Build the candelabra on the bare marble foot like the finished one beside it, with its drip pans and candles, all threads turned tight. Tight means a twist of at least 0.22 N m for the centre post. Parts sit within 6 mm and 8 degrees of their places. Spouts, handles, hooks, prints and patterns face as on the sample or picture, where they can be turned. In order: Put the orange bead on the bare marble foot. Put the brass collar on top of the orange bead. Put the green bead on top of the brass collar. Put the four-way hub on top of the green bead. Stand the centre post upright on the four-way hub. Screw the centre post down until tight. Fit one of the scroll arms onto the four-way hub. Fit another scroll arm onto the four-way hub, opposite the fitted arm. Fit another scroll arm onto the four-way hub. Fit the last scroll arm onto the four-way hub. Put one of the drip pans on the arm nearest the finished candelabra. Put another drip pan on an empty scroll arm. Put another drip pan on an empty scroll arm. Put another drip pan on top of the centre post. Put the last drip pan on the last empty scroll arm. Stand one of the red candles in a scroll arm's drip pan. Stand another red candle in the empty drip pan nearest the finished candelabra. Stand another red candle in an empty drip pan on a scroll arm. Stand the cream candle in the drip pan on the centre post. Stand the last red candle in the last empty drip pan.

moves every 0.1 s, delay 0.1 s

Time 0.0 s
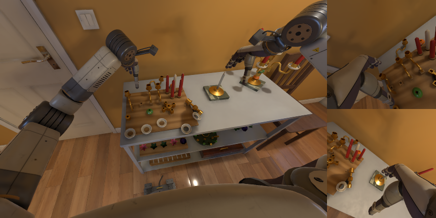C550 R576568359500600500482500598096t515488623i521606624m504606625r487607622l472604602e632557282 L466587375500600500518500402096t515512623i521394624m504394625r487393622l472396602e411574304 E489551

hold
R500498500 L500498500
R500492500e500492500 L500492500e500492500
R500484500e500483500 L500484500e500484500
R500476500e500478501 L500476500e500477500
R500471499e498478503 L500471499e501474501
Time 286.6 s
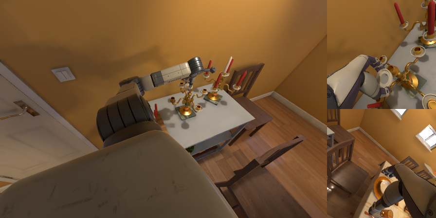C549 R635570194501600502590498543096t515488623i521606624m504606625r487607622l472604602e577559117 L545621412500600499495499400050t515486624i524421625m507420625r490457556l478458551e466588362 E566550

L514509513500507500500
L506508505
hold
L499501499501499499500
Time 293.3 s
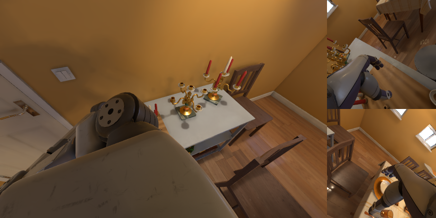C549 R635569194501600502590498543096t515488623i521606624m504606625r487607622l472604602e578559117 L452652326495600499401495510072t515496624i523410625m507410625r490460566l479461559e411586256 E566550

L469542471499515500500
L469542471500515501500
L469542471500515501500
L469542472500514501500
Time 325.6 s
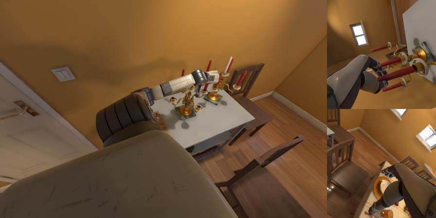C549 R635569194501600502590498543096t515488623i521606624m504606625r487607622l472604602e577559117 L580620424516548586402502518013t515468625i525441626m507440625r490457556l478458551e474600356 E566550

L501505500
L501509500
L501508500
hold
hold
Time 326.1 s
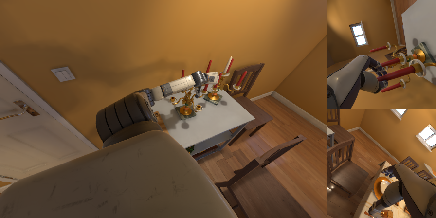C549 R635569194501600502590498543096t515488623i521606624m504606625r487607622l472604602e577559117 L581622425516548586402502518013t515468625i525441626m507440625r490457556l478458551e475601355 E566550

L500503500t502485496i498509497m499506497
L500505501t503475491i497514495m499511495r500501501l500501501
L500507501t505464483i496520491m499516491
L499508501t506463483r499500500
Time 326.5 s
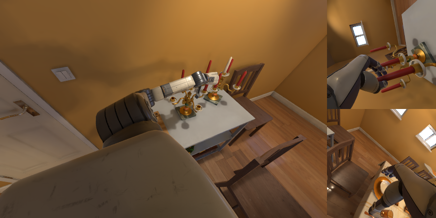C549 R635569194501600502590498543096t515488623i521606624m504606625r487607622l472604602e577559117 L581622425517547586402502518011t514467625i525442626m506440625r490458557l478459552e475601355 E566550

L499508500499500501500m499517492l500499500
hold
Lt507463482i492517493
L499504502
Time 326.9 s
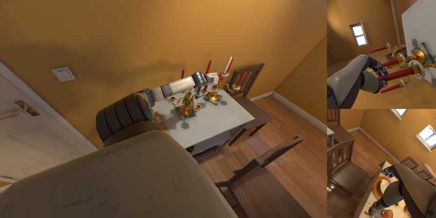C549 R635569194501600502590498543096t515488623i521606624m504606625r487607622l472604602e577559117 L581623425517548586402502518010t513467625i526443625m507441625r489457556l478458551e475602355 E566550

hold
L500506502t510464483i497519492m499517491l501500499
L500511501
L499517501
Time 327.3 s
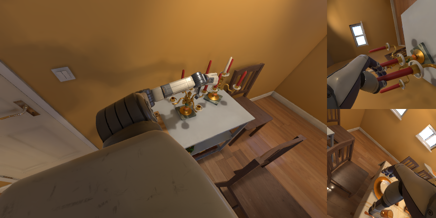C549 R635569194501600502590498543096t515488623i521606624m504606625r487607622l472604602e578559117 L581624425517548586402502518010t513467625i524442626m508440625r489457556l478458551e475602355 E566550

L499522501
L499521502
L499516502
hold
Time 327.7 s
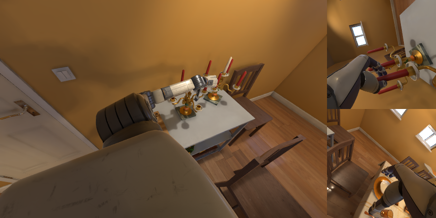C549 R635569194501600502590498543096t515488623i521606624m504606625r487607622l472604602e577559117 L581628425517548586402502518010t513467625i525443626m508440625r489457556l478458551e476604354 E566550

hold
Lt511463482m497518490
Lt508471488i496514494m497514493
L499504502t503490497i499505498m499505498
L499500502t500501500i500499500m501499500
Lt501503500i501497500m501497500
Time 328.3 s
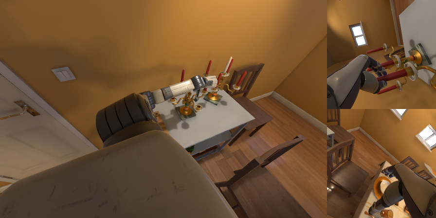C549 R635569194501600502590498543096t515488623i521606624m504606625r487607622l472604602e577559117 L581629425517548586402502518012t512468625i524442626m506440626r489457556l478458551e475603354 E566550

Lt501505500i500495500m501495500
L500500501t502507499i500490499m500491499r500500502l500502504
Lt502505500i499491500m500495500r500502506l500501503
Lt501501500i499496500m499498500r500501504l501502506
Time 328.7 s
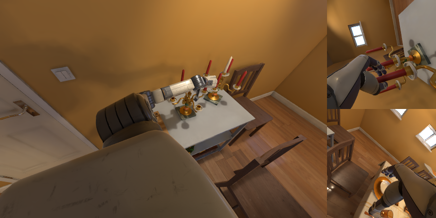C549 R635569194501600502590498543096t515488623i521606624m504606625r487607622l472604602e577559117 L580629424516548586402502518026t514474624i525434625m508432625r489458558l478459553e475603354 E566550

Lm499501500l500500503
Li500502500r500500502l500500503
L499492496t500501500i500500499m499500500l500500502
L498478487t500501500i500499500m500499500
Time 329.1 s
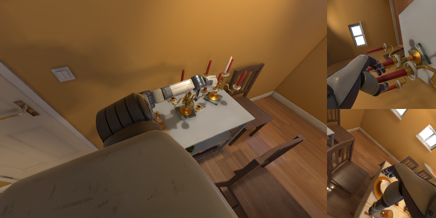C549 R635569194501600502590498543096t515488623i521606624m504606625r487607622l472604602e577559117 L580629424516548586402502518027t515474624i524432626m506432625r490459562l478460557e475603354 E566550

L490470479501499500500i500499500r500500502
L477472473501496500500l501500501
L464484472502492501500r500500502e469511484
L454498475502489501500e467518475
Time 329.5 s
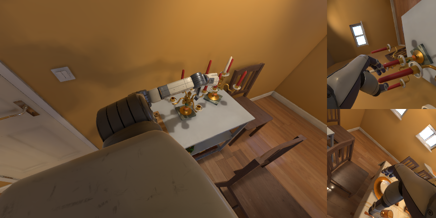C549 R635569194501600502590498543096t515488623i521606624m504606625r487607622l472604602e577558117 L575618416514547587401502515028t514475625i524431625m506431625r490459564l478460558e466603352 E566550

L448509477503487501500l500501501e465522468
L445512479503487501500r500501501e464522464
L445513479503487501500e467521460
L445513479503486502500e469519457
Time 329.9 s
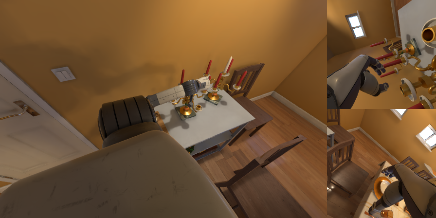C549 R635569194501600502590498543096t515488623i521606624m504606625r487607622l472604602e577559117 L554620407499544590400500499028t514475624i524431625m506431625r490459565l478461560e452611338 E566550

L447515479504486502500
L448518479503487502500
L449523479503487501500
L449526480503487501500
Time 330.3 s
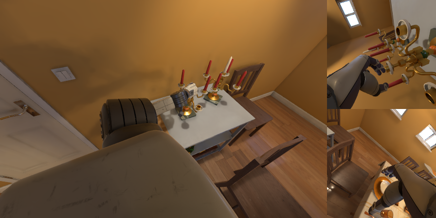C549 R635569194501600502590498543096t515488623i521606624m504606625r487607622l472604602e577559117 L533626399483541590402499482028t514475624i524431625m506431625r490460566l478461560e441617320 E566550

L451530480503488501500
L453532482503489501500
L455535482503489501500
L455536482503489501500e494503446
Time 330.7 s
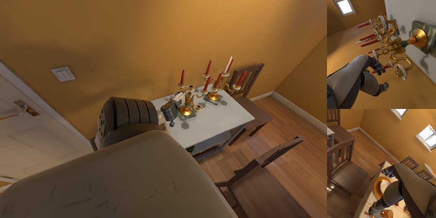C549 R635569194501600502590498543096t515488623i521606624m504606625r487607622l472604602e577559117 L513638392468537587406499466028t514475624i524431625m506431625r490460566l478461560e435621297 E566550

L456536482502489502500e489495461
L456536483502489502500e482488478
L456537483502489501500e479483490
L456537483503489501500e479483497
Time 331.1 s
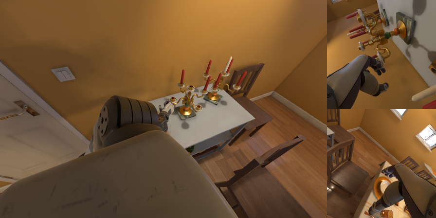C549 R635569194501600502590498543096t515488623i521606624m504606625r487607622l472604602e577559117 L495652385455533583412499453028t514475624i524431625m507431625r490460566l478461560e429617286 E566550

L460532485503490501500e486488495
L465528487502492501500e489491498
L477519491501494500500e492494502
L489510495e495496504
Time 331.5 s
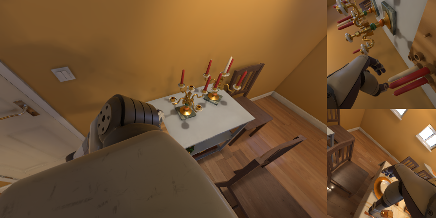C549 R635569194501600502590498543096t515488623i521606624m504606625r487607622l472604602e577559117 L480664379445530578418500442028t514475624i524431625m507431625r490460566l478461560e424613285 E566550

hold
L500500500
hold
hold
hold
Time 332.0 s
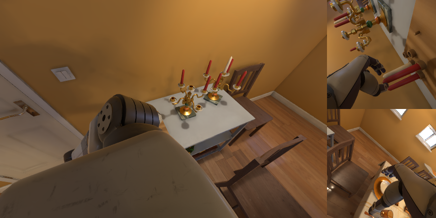C549 R635569194501600502590498543096t515488623i521606624m504606625r487607622l472604602e577559117 L478665378444530577419500441028t514475624i524431625m507431625r490460566l478461560e424612286 E566550

L496508505
L493516509
L491520512501500500500
L493518511
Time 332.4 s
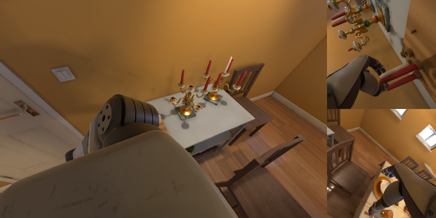C549 R635569194501600502590498543096t515488623i521606624m504606625r487607622l472604602e577559117 L476670381444530577419500441028t514475624i524431625m507431625r490460566l478461560e425613287 E566550

L493516509
L495512507
L497507504
hold
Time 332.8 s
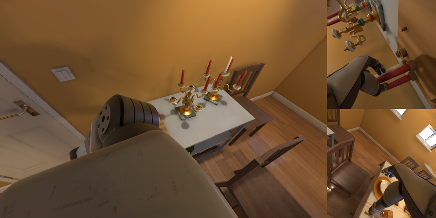C549 R635569194501600502590498543096t515488623i521606624m504606625r487607622l472604602e577559117 L474675384444529577419500441028t514475624i524431625m507431625r490460566l478461560e426615289 E566550

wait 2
Lt501494500i500505500m500505500
hold
Li500505500m500505500
Lt500496500i500506500m500505500
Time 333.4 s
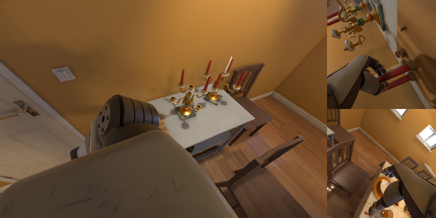C549 R635569194501600502590498543096t515488623i521606624m504606625r487607622l472604602e577559117 L474675384444529577419500441019t515470625i524436625m506436625r490460566l478461560e426615289 E566550

Lt500496500i500505500m500505500
Lt499500500m500505500
Lt500497499m500501499
Lt501492498i499504499m500502499r500500499l501500499
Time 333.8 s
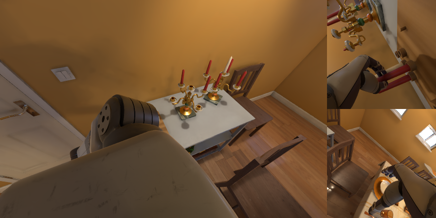C549 R635569194501600502590498543096t515488623i521606624m504606625r487607622l472604602e577559117 L474675384444529577419500441015t515470625i524440626m507440626r490460566l478461560e426615289 E566550

Lt501488496i499504498m500502498r500500497l501499497
Lt501489497m499503498
L500495500i499506498m499504498r500500497l501500497
L500487500r500500497l501500498
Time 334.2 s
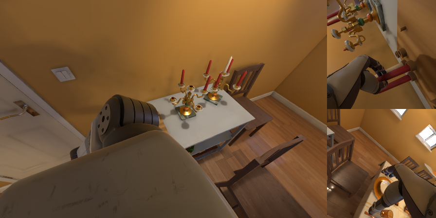C549 R635569194501600502590498543096t515488623i521606624m504606625r487607622l472604602e577559117 L474675384444529577419500441014t515468624i524439625m506439625r490460563l479460557e426615289 E566550

L502476500m500505499l500500498
L507469500500501500500r500499497l500500498
L518466499500505500500e490490506
L533467498500510501500r500499497l500499498
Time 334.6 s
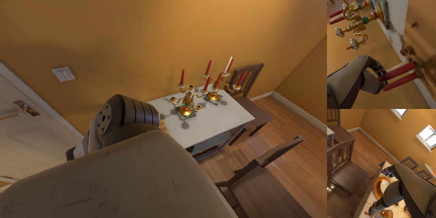C549 R635569194501600502590498543096t515488623i521606624m504606625r487607622l472604602e577559117 L475665384444530578419500442013t515468624i524440626m506439625r490459560l479460554e423611289 E566550

L545469498500513501500
L550470498500514500500
L551470499501514500500r500499498l500499498
L550470498501514500500e504499528
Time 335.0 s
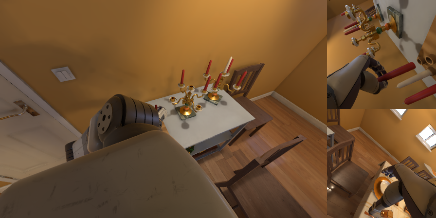C549 R635569194501600502590498543096t515488623i521606624m504606625r487607622l472604602e577559117 L493653383458529586410500456013t515468624i524440626m506440626r490459558l478459553e422611296 E566550

L550470498501514500500
L549470498500514500500
L550469499500515501500
L550469499500515501500
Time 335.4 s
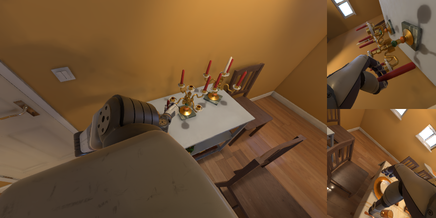C549 R635570194501600502590498543096t515488623i521606624m504606625r487607622l472604602e577559117 L516640383477528593403499476013t515468624i524440626m506440626r490458556l478459551e426611309 E566550

L550470499500515500500e515495543
L550470499500514500500e518494544
L549470499500514500500e521492545
L549469499500514500500
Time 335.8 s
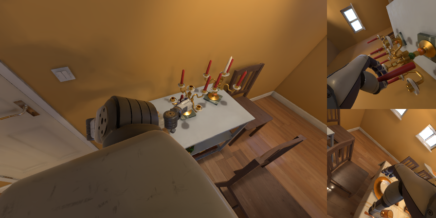C549 R635569194501600502590498543096t515488623i521606624m504606625r487607622l472604602e577559117 L534629382493528596400499493013t515468624i524440626m506440626r490458556l478459551e433609326 E566550

L549470499500515500500
L548470499500514500500
L542480499500512500500
L530496500500509500500
